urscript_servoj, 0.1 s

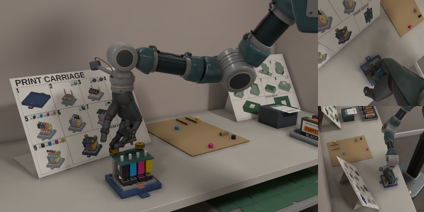R joints 35 12 -46 84 32 -101 146, 523 14 128, 14 58 -80, -17 -78 -60, 31, tips 15 24 124, 24 70 125, 7 71 124, -10 40 66, -21 39 59. Torso joints 911. Base. Camera 53 692 445, 42 -87 -26, -90 -44 1
servoj([0.6045, 0.2161, -0.8031, 1.4735, 0.5618, -1.7608, 2.5505])
rq_move(171)
set_thumb([0.015, 0.024, 0.124])
set_index([0.024, 0.070, 0.125])
set_middle([0.007, 0.071, 0.124])
set_ring([-0.010, 0.040, 0.066])
set_little([-0.021, 0.039, 0.059])
set_torso([0.911])
set_base([0.000, 0.000, 0.0000])

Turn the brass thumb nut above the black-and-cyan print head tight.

servoj([0.5544, 0.1616, -0.7422, 1.4672, 0.4802, -1.7813, 2.8993])
rq_move(154)
set_index([0.025, 0.076, 0.126])
set_middle([0.007, 0.076, 0.127])
set_ring([-0.010, 0.040, 0.065])
set_base([0.000, 0.000, 0.0001])
